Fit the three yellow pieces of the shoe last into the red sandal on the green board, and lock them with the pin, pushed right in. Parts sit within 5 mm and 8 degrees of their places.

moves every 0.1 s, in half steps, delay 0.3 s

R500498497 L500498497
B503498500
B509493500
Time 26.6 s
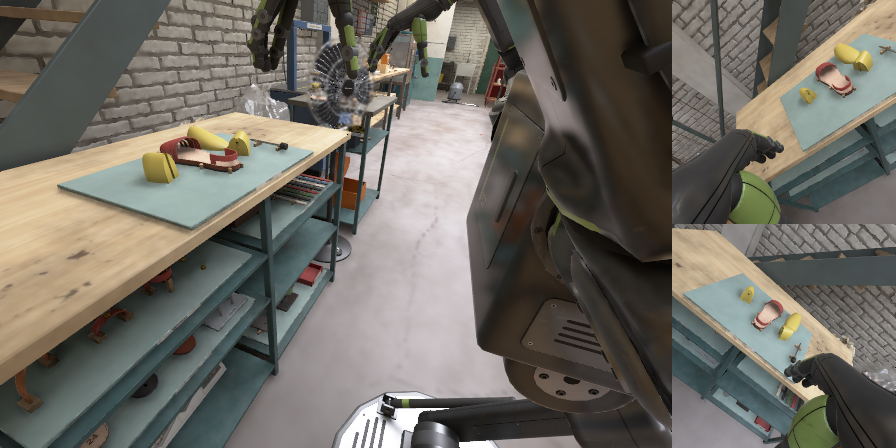C531 R535510438500600500405500532096t515488623i521606624m504606625r487607622l472604602e614509448 L491508362500600499595500468096t515512623i521394624m504394625r487393622l472396602e492463280

B518485500
R492500506 B527478500
L492504509 B535471500
B541466500
B545462499
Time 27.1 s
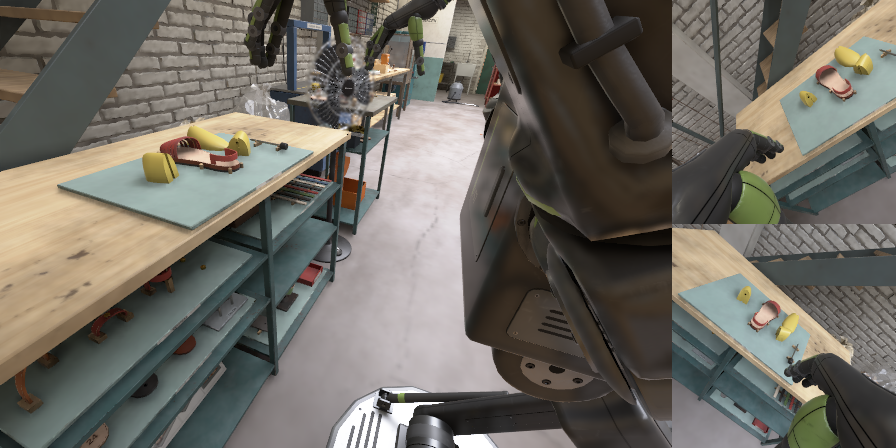C531 R532510442500600501405499532096t515488623i521606624m504606625r487607622l472604602e611510452 L488507367499600500595500468096t515512623i521394624m504394625r487393622l472396602e489463285

B548460499
B550459500
B549459500
B547461500
B544464500
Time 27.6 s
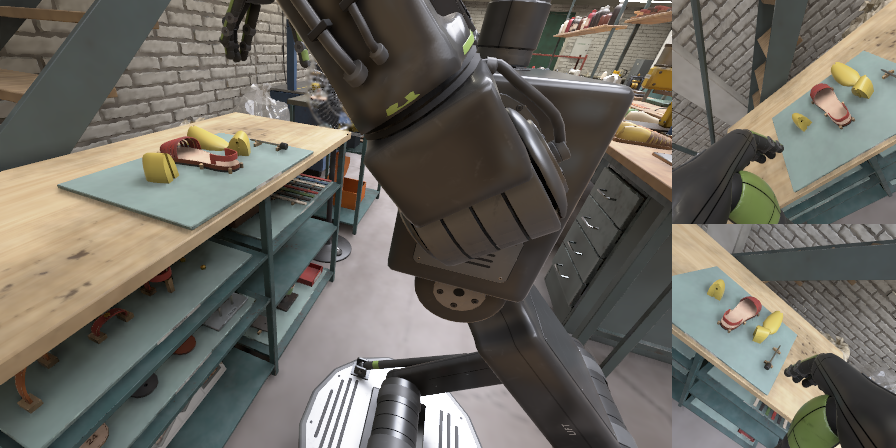C531 R515510470500600500405500533096t515488623i521606624m504606625r487607622l472604602e596509477 L471508395500600499595500468096t515512623i521394624m504394625r487393622l472396602e474463310

B538469500
B532474500
B524480500
B515487499
B506494499
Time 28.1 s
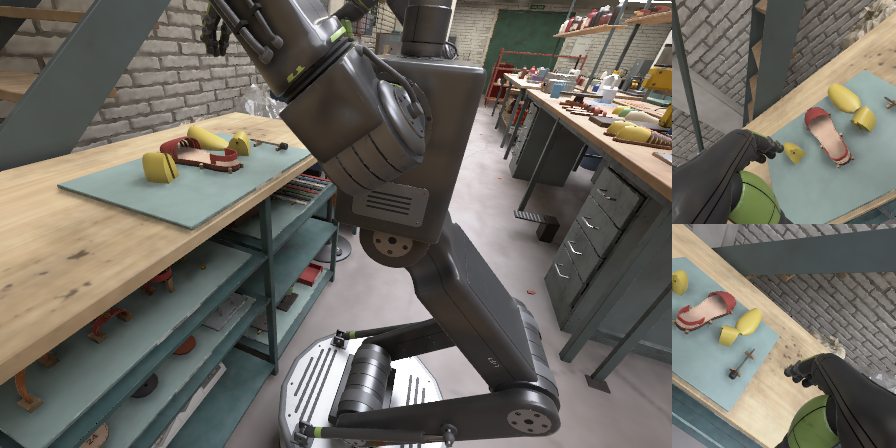C531 R498511497500600500405500533096t515488623i521606624m504606625r487607622l472604602e579509504 L454508422500600499595499468096t515512623i521394624m504394625r487393622l472396602e457463337

hold
hold
hold
hold
hold
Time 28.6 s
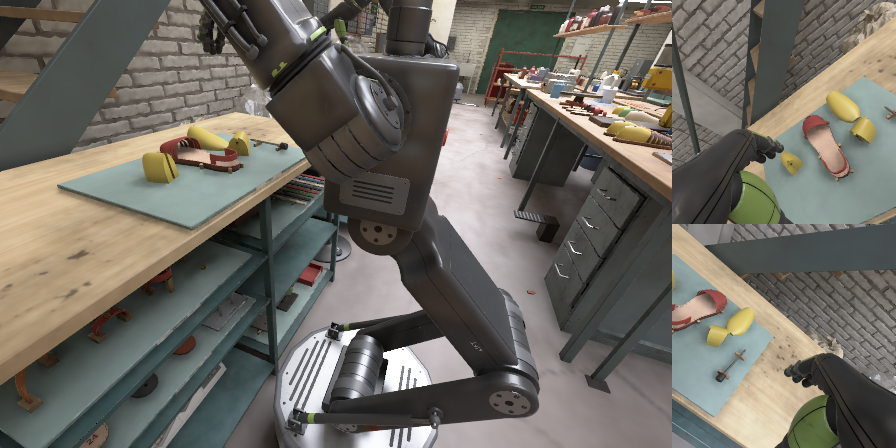C531 R496510502500600500405500533096t515488623i521606624m504606625r487607622l472604602e574509513 L452508427500600499595500467096t515512623i521394624m504394625r487393622l472396602e452463345

hold
hold
hold
hold
Ri501500500r500494501l500499500
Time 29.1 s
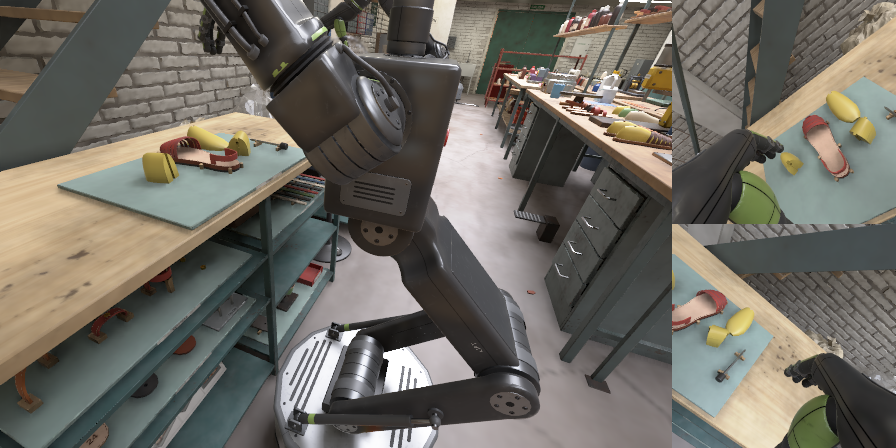C531 R495510503500600500405500533096t515488623i521606624m504606625r487607622l472604602e574509513 L451508428500600499595500468096t515512623i521394624m504394625r487393622l472396602e452463346

Ri502500500m501500500r500467498l502482507
Rm502500500r502439474l505451500
Ri502500500m502500500r502445453l507438474
Rr504470452l505457454
Rr502493474l503486462
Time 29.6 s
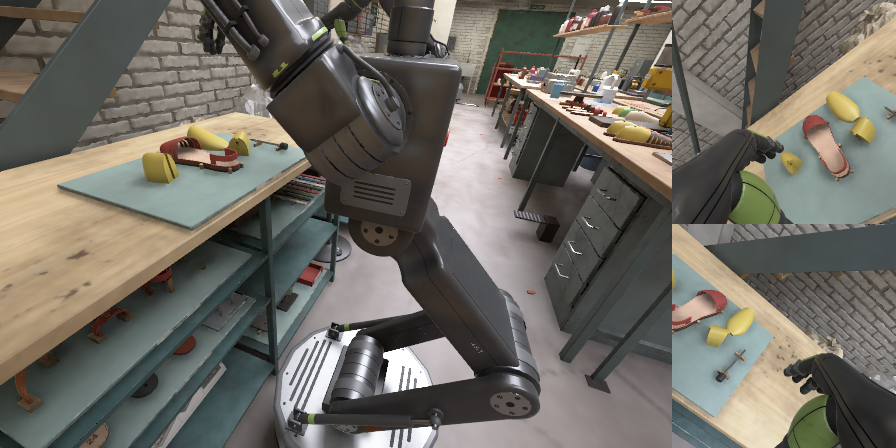C531 R495510503500600500405500533096t515488623i522605624m505606625r487584622l473593607e574509513 L451508427500600499595500468096t515512623i521394624m504394625r487393622l472396602e452463345

Rr500499492l501500481
Rr500500495l501501493
R499498501t500505501i500494501m500495500r500501495
R500502508501502501500
R501506517502504504500t500505501m500495500
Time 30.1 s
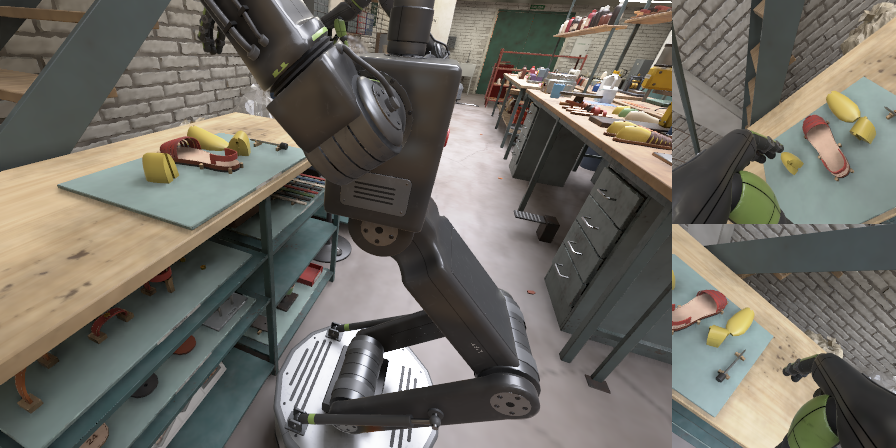C531 R496510503500600500406500533096t515488623i524605624m506606625r490539571l479539562e574509513 L451508427500600499595500468096t515512623i521394624m504394625r487393622l472396602e452463345

R501510525502504507500t500505501i500498500m500499500
R501516537505508513500t500501500i499500500m500498500
R502524551508512521500i500501500
R501532564510516531500t500499500i500501500
R496540572509522541500e577528440
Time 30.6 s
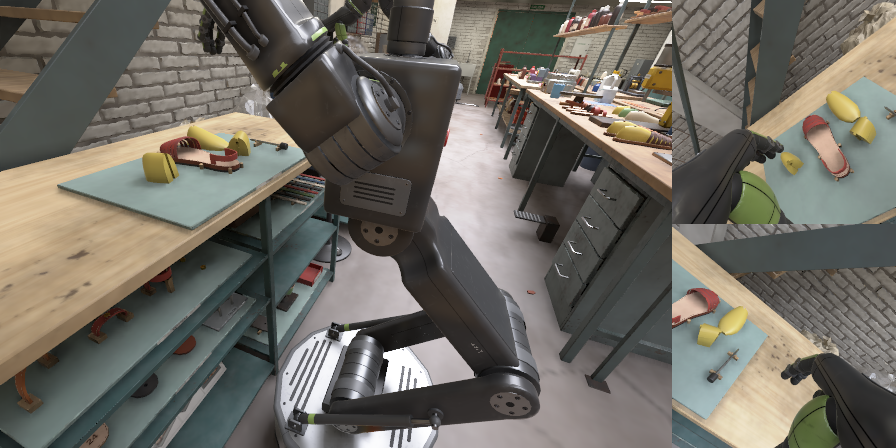C531 R496513508496600501407496536090t515495625i524599625m506601625r490540566l479539560e578511511 L451508427500600499595500468096t515512623i521394624m504394625r487393622l472396602e452463345

R479548573509526546500
R457554564508528551500
R438552543503528549500e511526494
R427544517497526544500e480538525
R418536497494524538500e456546544 Le499502501
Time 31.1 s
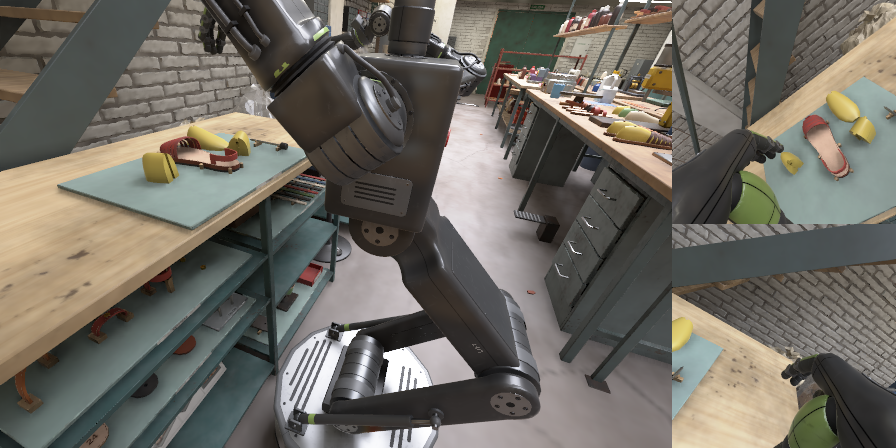C531 R492524528463592513423462552091t515494625i524600625m506600625r490540566l479539560e596515498 L452508427500600499595500468096t515512623i521394624m504394625r487393622l472396602e452463345

R410532485491526533500e430540561 Le499502504
R406528475487528529500
R401526468481530521500
R402522464476530511500
R404520463473530500500
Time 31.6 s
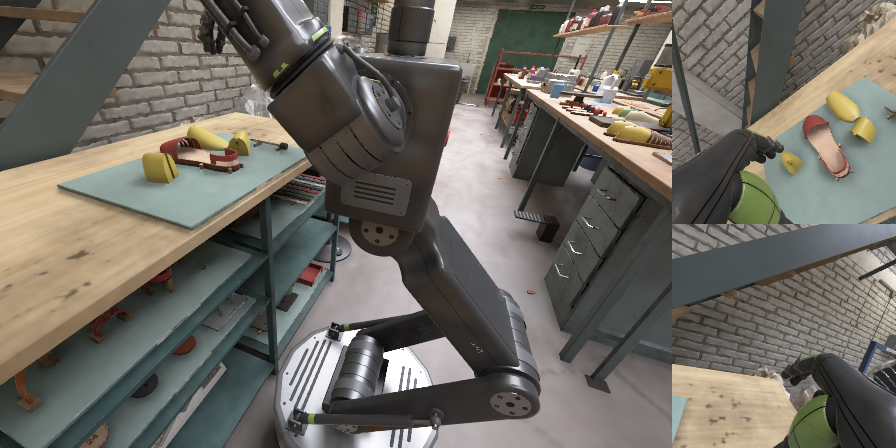C531 R468536530436574522459443572091t515494625i524600625m506600625r490540566l479539560e583525509 L451508427500600499595500468096t515512623i521394624m504394625r487393622l472396602e452464345

R404520460470530491500
R404518457470530483500
R403518454471530476500e327464495
R403516451473530470500e328454471
R403514451475530466500
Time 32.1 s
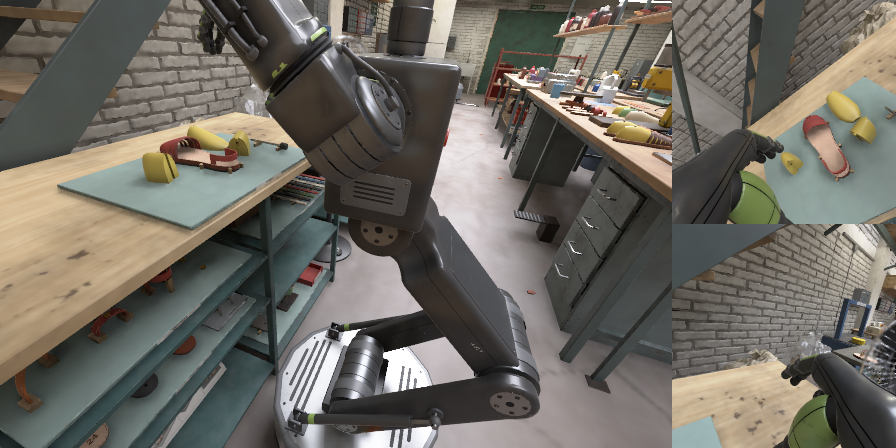C531 R444542522442579520481462591091t515494625i524600625m506600625r490540566l479539560e549520521 L451508427500600499595500468096t515512623i521394624m504394625r487393622l472396602e452464346

R408514450476528464500
R412514451479526464500
R421514456483524468500
R429516459488520472500
R436514463491518478500
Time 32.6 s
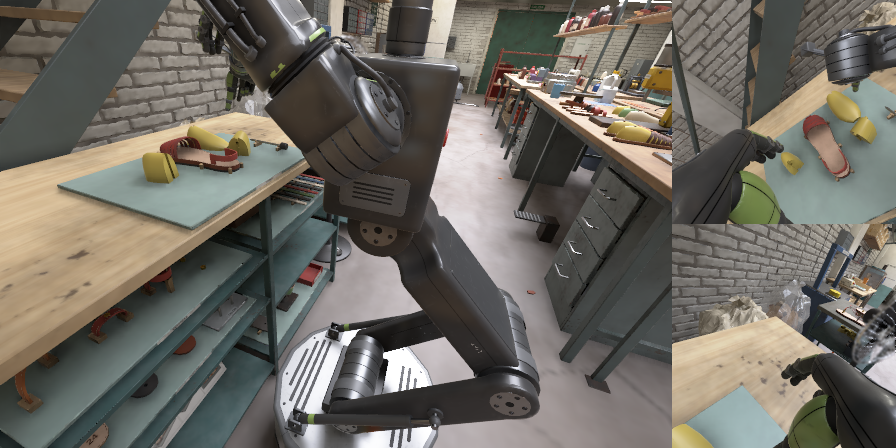C531 R418548509473596510501490599091t515494625i524600625m506600625r490540566l479539560e503511512 L451508427500600499595500468096t515512623i521394624m504394625r487393622l472396602e452464346

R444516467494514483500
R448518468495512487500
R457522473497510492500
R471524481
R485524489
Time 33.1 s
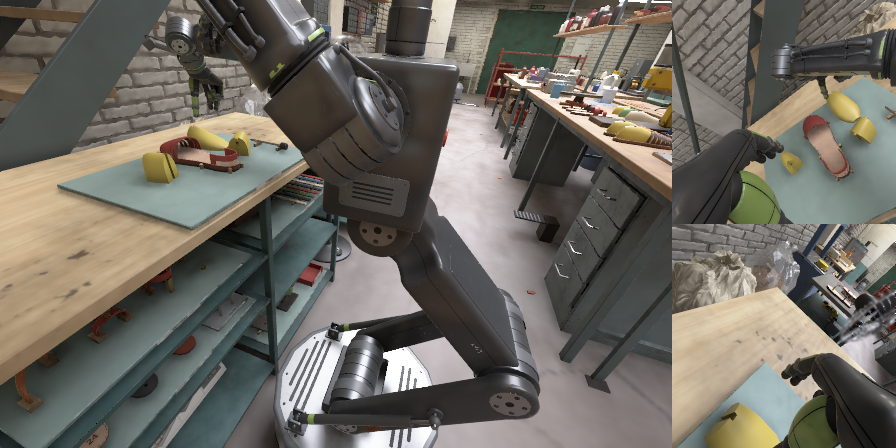C531 R401553499497600501516499599091t515494625i524600625m506600625r490540566l479539560e475511487 L451508427500600499595500468096t515512623i521394624m504394625r487393622l472396602e452463346

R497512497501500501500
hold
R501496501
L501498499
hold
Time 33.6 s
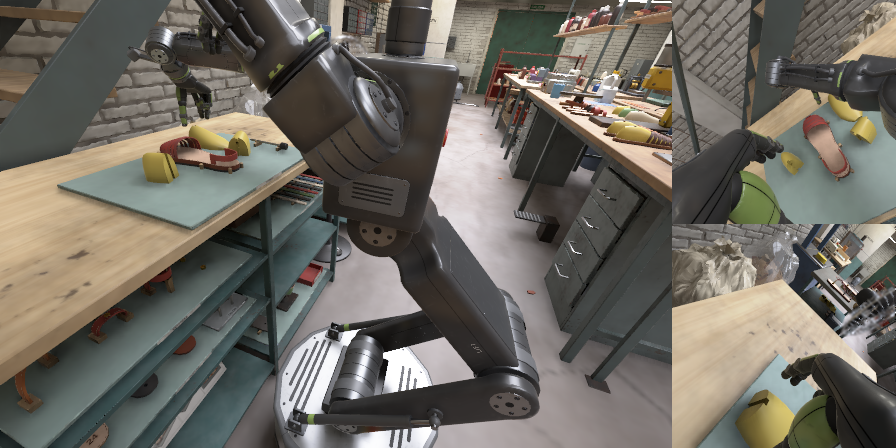C531 R395559495500600500519500598091t515494625i524600625m506600625r490540566l479539560e467515472 L451508427500600499595500468096t515512623i521394624m504394625r487393622l472396602e452463346

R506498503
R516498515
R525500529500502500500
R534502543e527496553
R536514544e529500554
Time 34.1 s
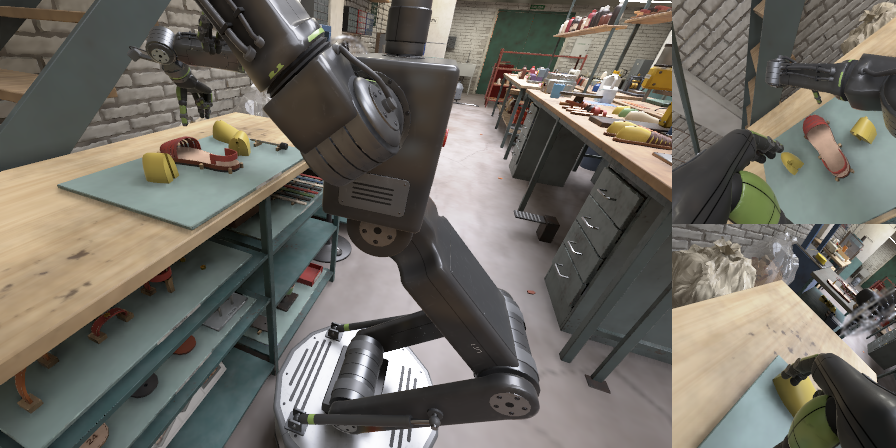C531 R396559497500600500519500598091t515494625i524600625m506600625r490540566l479539560e468515474 L451508427500600499595500468096t515512623i521394624m504394625r487393622l472396602e452463346

R524532527
R510546510t500504500i500495500m500495500
R503550500
R503564500t500504500
R502574504t500506501i500491502m500497500l500500499
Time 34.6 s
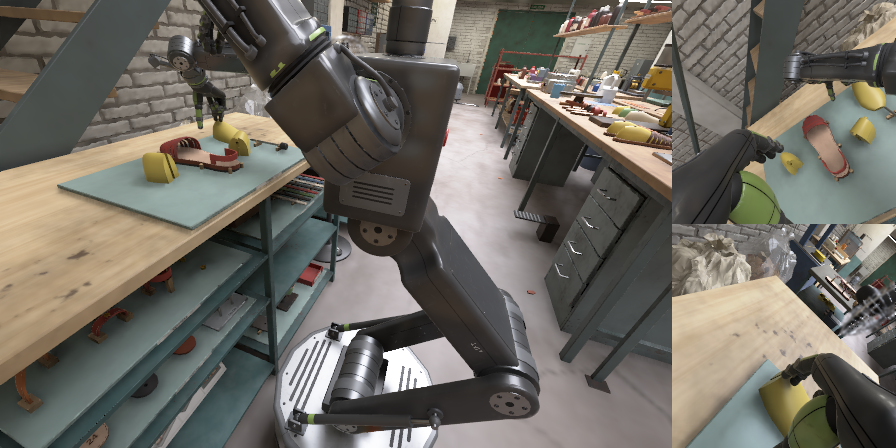C531 R402563505499600501520499598091t515494625i523600625m506599625r490540566l479539560e473516485 L451508428500600499595500468096t515512623i521394624m504394625r487393622l472396602e452463346

R502576510t500516501i500482504m500492500r500500497l500500497
R503572514t501529499i499474504m500486499
R495508512497500500500t501523499i500476504m500489499 B500500500
Rt500503500i499478505m500499500r500500501l500500501 L492502512
Rt499480500i500496501m500511501r500500502l500500502
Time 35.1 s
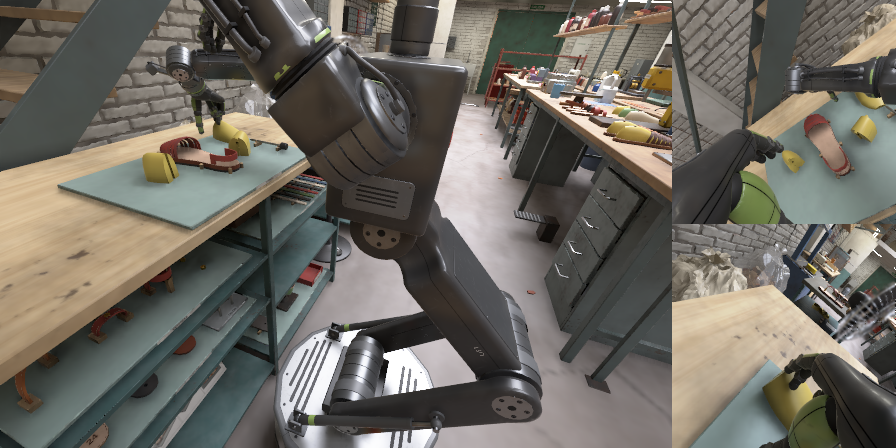C531 R401566503498599511520490597076t515508626i524609622m506590625r490540564l479539558e472519484 L452507425500600500595500468096t515512623i521394624m504394625r487393622l472396602e452463346

Rt499474500i500509500m500514501
Ri500511499m501516501r500500502
Rt500491499i500506499m501514500l500500501
R503496500i500501499m500510499
Rm500507500
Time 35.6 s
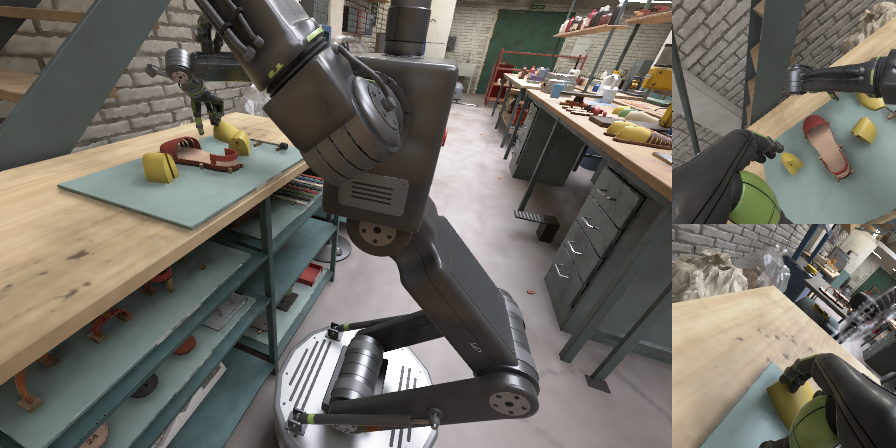C531 R400567505498599510520490598074t515503625i524594626m506589625r490540565l479539559e472519484 L451508427500600499595500468096t515512623i521394624m504394625r487393622l472396602e452464346

Ri500499500
Rm500503501
Rm500501500
hold
R503490500m500498500
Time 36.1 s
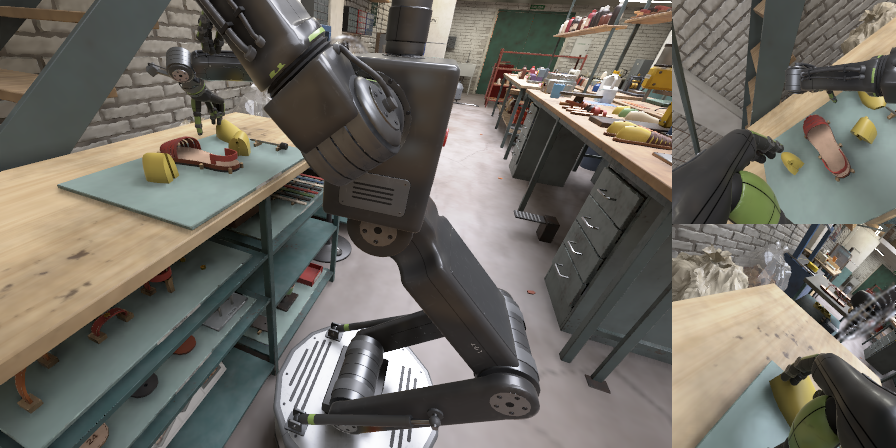C531 R401567505498600509520492598085t515498625i524596625m506600625r490540566l478539560e472519484 L451508427500600499595500468096t515512623i521394624m504394625r487393622l472396602e452463346

R504474498m500496500
R513454495500498500500m500496500
R531438493500494500500
R553432492500484500500e546460556
R575436490499472499500e569446572
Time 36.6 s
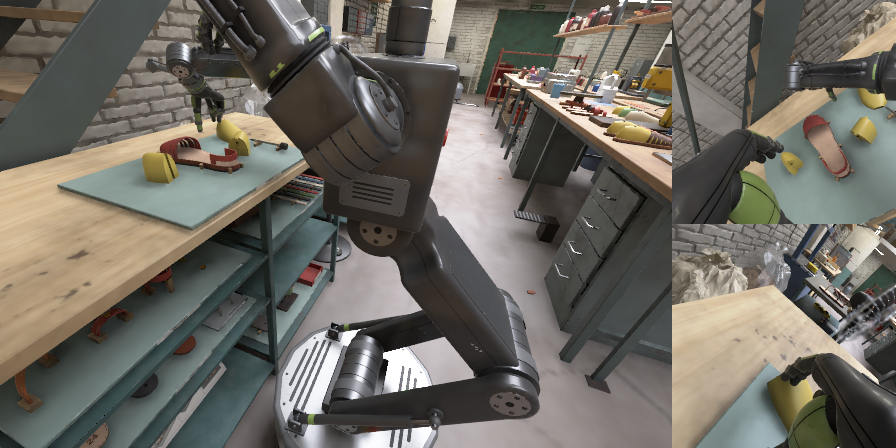C531 R401563505498600509520492598084t515498625i523596625m506598625r490540566l478539560e473517485 L451508427500600499595500468096t515512623i521394624m504394625r487393622l472396602e452463346

R586444487499462499500e589438574
R593450485497452497500e602450573
R598456485496446496500e610472569
R597460484496442496500e613492564
R598462482496438496500e614504554
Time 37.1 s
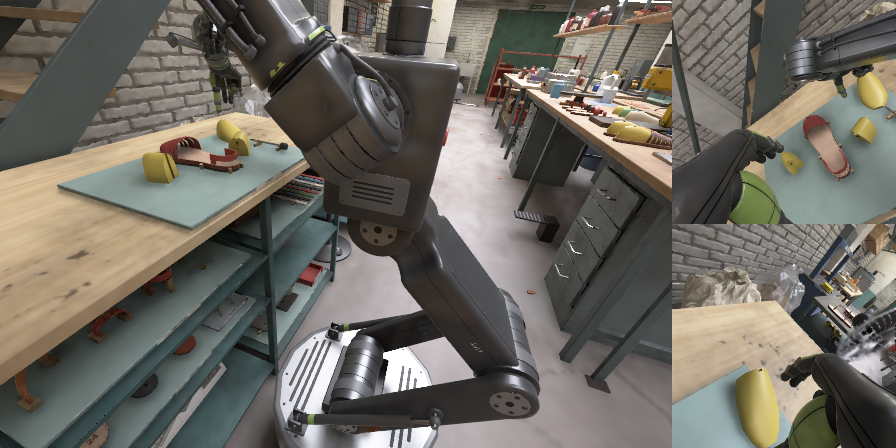C531 R418547502495600507495492600083t515498625i524596625m506597625r490540566l478539560e488505500 L451508427500600499595500468096t515512623i521394624m504394625r487393622l472396602e452463346

R597464484497438494500e618508544
R598464482497438494500
R598464482498438496500
R598466482498440496500
R600468481500444494500
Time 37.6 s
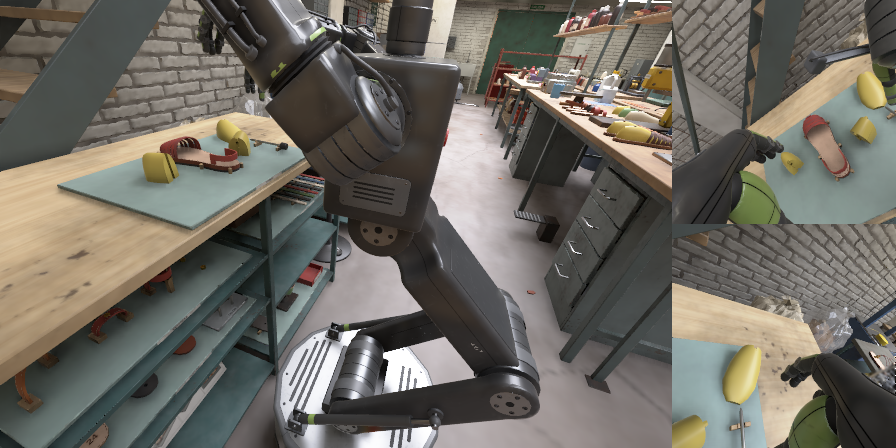C531 R445537498496600502443496582083t515498625i524596625m506597625r490540566l478539560e520502516 L451508427500600499595500468096t515512623i521394624m504394625r487393622l472396602e452464346

R594470481500452494500
R587472483498462496500
R576476486498472496500
R560480488500482497500
R541486491500492497500
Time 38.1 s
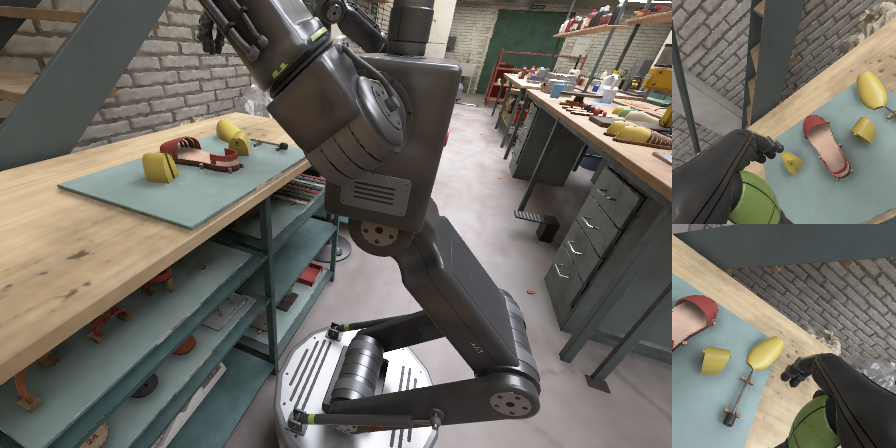C531 R473528492498600499409498541083t515498625i524596625m506597625r490540566l478539560e553513520 L451508427500600499595500468096t515512623i521394624m504394625r487393622l472396602e452464345

R518492495
hold
hold
hold
R501498499
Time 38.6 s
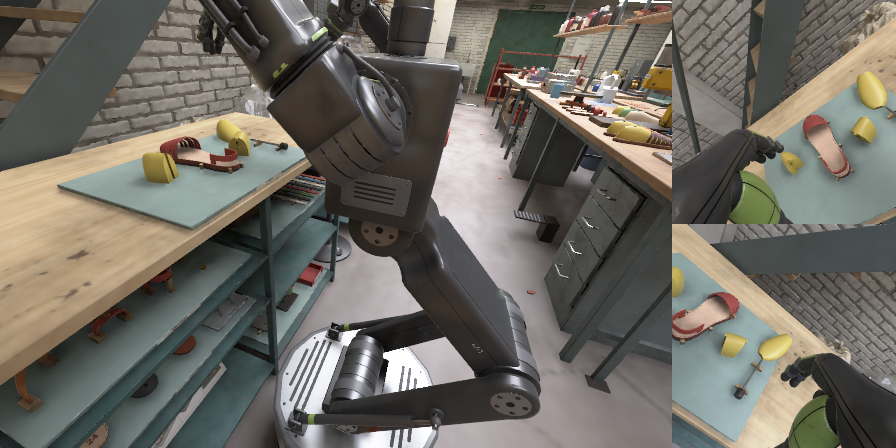C531 R483525490499600499406499534083t515498625i524596625m506597625r490540566l478539560e559516519 L451508427500600499595500468096t515512623i521394624m504394625r487393622l472396602e452464345

hold
B500497499
B500490497
B501482495
R502500504 B501473493
B501466490
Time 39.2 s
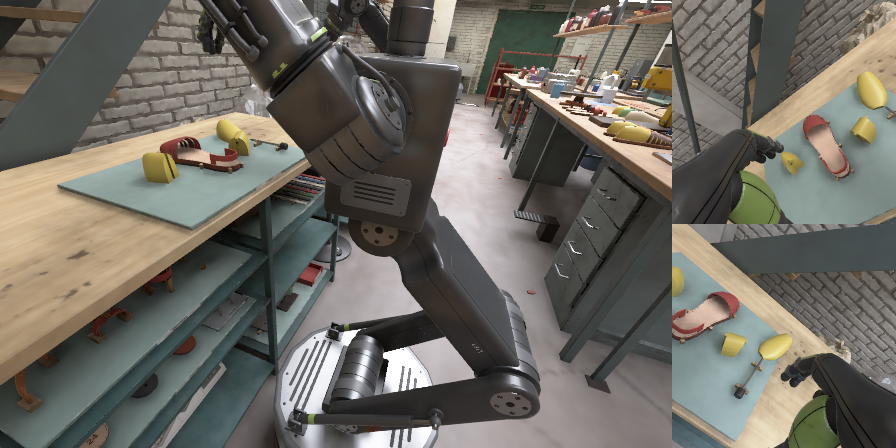C531 R483525491499600499406500534083t515498625i524596625m506597625r490540566l478539560e559516519 L451508427500600499595500468096t515512623i521394624m504394625r487393622l472396602e452464346

B501460488
B502454487
B502449486
B501445484
B501444484
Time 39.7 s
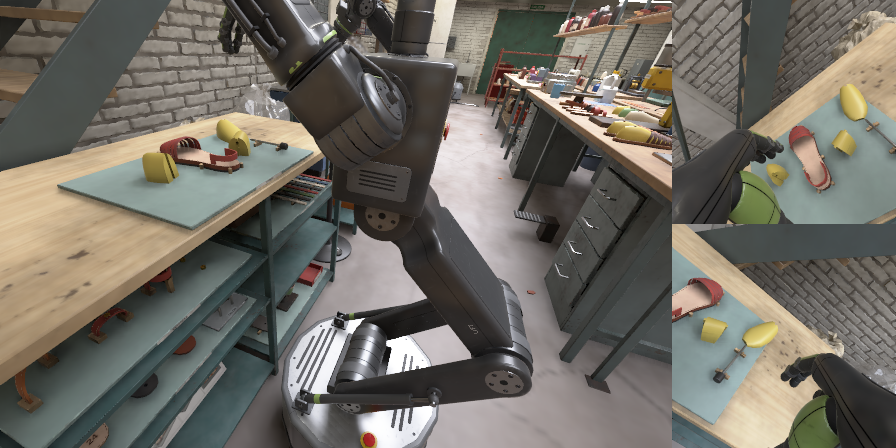C531 R491525507499600499407500537083t515498625i524596625m506597625r490540566l478539560e568516533 L457508445500600499594500465096t515512623i521394624m504394625r487393622l472396602e455464363

B502442483
B502442483
B501443484
B501445485
B502449485
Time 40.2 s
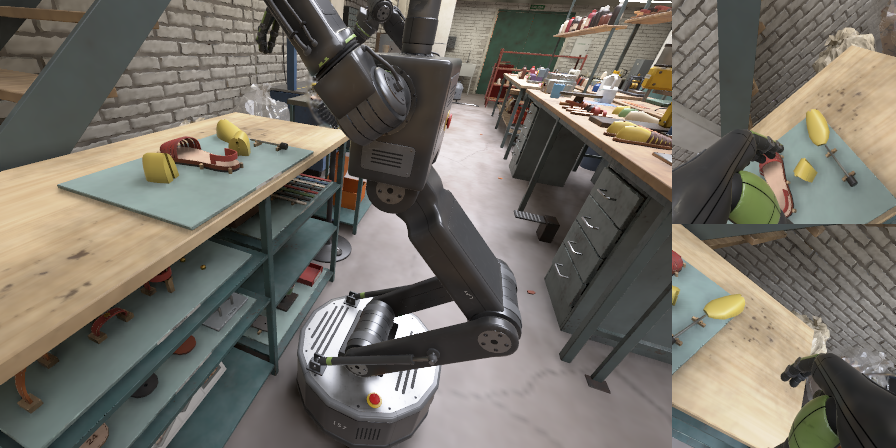C531 R508525538499600499409500542083t515498625i524596625m506597625r490540566l478539560e586516560 L470508478500600499591500459096t515512623i521394624m504394625r487393622l472396602e463464397

B502453486
B501458488
B501465490
B501472492
B501479494
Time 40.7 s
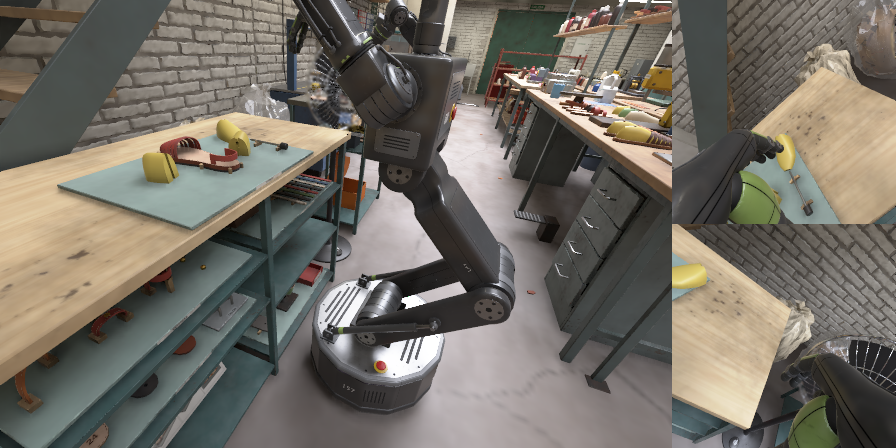C531 R526525567499600499412500548083t515498625i524596625m506597625r490540566l478539560e605516584 L485508510500600499589500454096t515512623i521394624m504394625r487393622l472396602e473464428

B500488496
B500495499
hold
hold
hold
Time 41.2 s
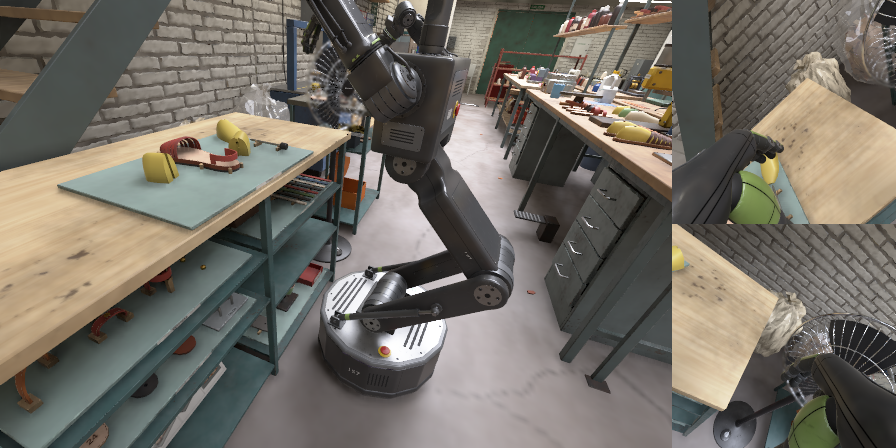C531 R535525581499600499413500550083t515498625i524596625m506597625r490540566l478539560e614516595 L492508524500600499587500451096t515512623i521394624m504394625r487393622l472396602e478464443

hold
hold
R500498497 L500498497r500503501
Li501500500m501500500r500525500l501510505
Li502500500m502500500r501555484l504540505
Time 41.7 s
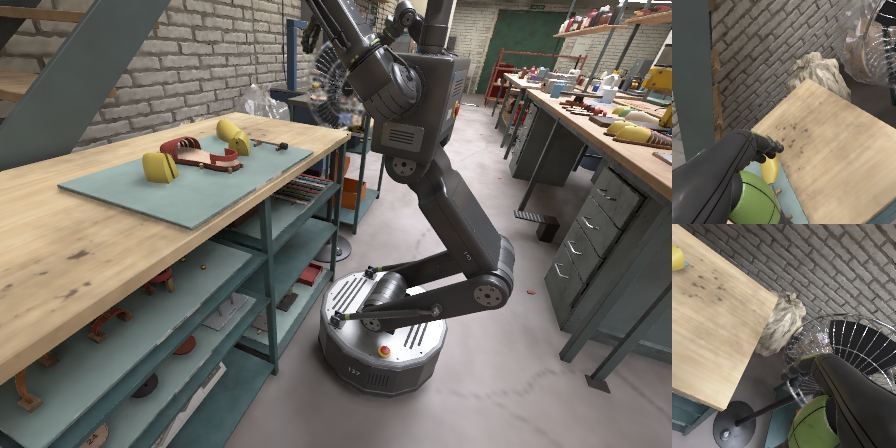C531 R535525580499600499413500550083t515498625i524596625m506597625r490540566l478539560e614516595 L492508524500600499587500451096t515512623i521394624m504394625r487393622l472396602e478464443

Li502500500r502558458l507562483
Lr502537446l506551456
Lr501512463l503523457
Lr501501485l500502474
Lr501500496l500500494
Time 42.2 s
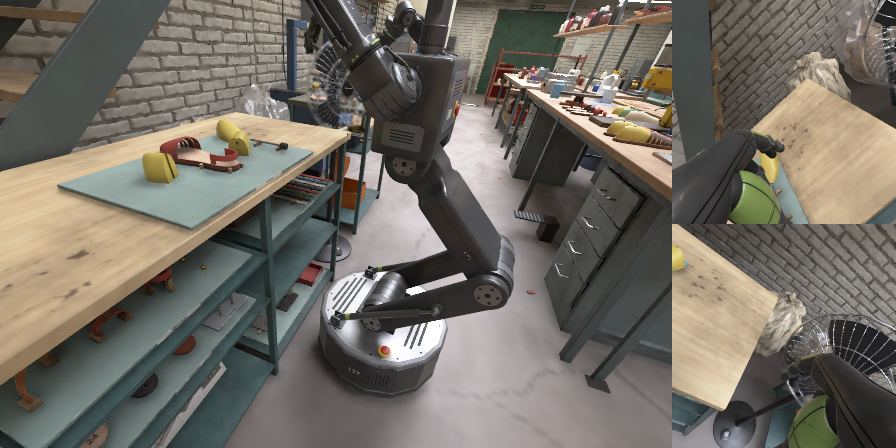C531 R535525580499600499413500550083t515498625i524596625m506597625r490540566l478539560e614516595 L492508524500600499587500451096t515512623i523395624m506394625r488448604l476438606e478464443

L494502497t500496501i500506501m500505500l500500496
L479510497500496500500r500500499
L459520494500488500500t500496501m500505500
L435532491500480500500t500494501i500502500m500501500
L419540490500474500500t500488502i500505501m500504500r500500498l501499498
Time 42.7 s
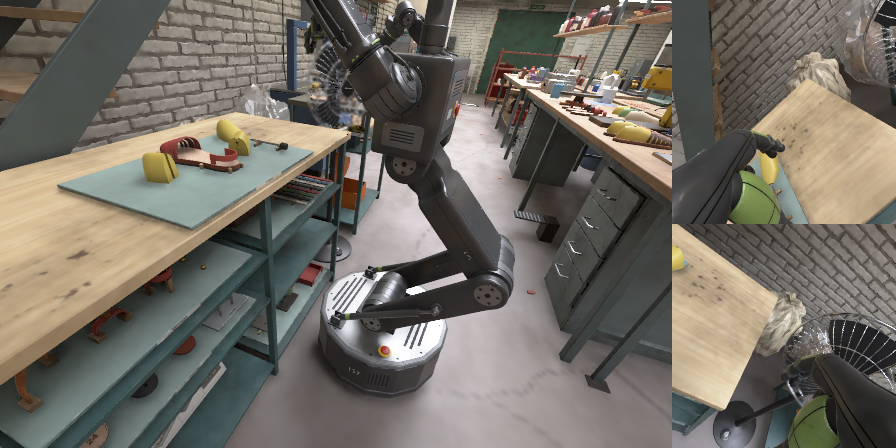C531 R535525581499600499413500550083t515498625i524596625m506597625r490540566l478539560e614516595 L492508524500600499587500451096t515511623i523396625m506395625r490460566l478462562e478464443

L410546491500468500500t500499500i501500500m500501500r499500500l501500500
L408546491500462500500r500500501e482520505
L405548491500458500500r500500501l500500501e485520510
L406548489500456503500i500499500
L408550491500454503500
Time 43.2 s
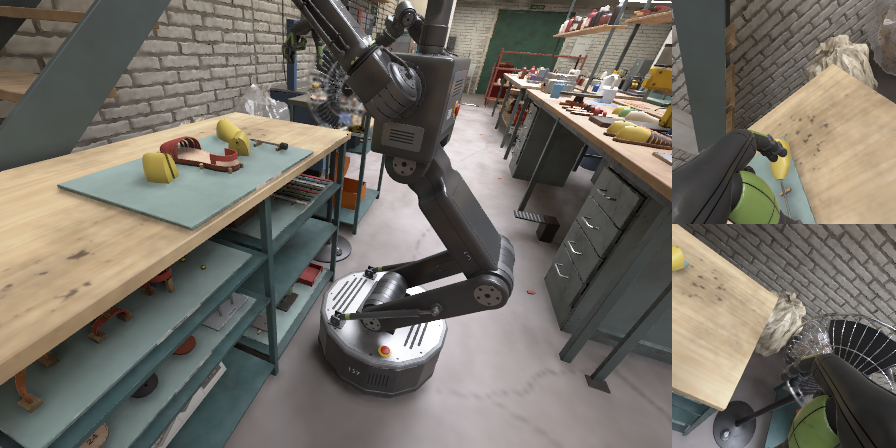C531 R535525580499600499413500550083t515498625i524596625m506597625r490540566l478539560e614516595 L474517522500600499595500470083t515501625i523403626m506401625r490460565l479461559e472469442

L408550491500452500500
L406550489500452500500
L409550489500454503500
L409552489500454503500e490540540
L409552489500458500500e492544544
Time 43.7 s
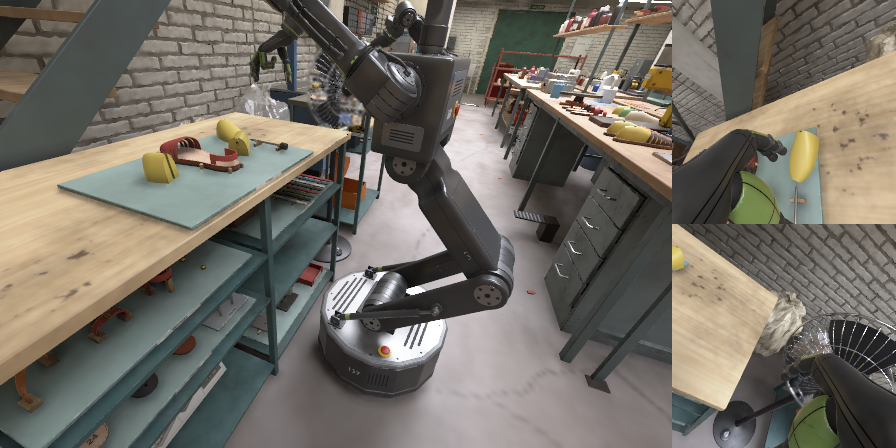C531 R535525581499600499413500550083t515498625i524596625m506597625r490540566l478539560e614516595 L448532521501600499599499512090t515506624i524401626m506400625r490460566l479461560e467477447

L412554489500460500500
L415556489500464503500
L422556490500472503500
L437552491501480501500
L462546494501488501500
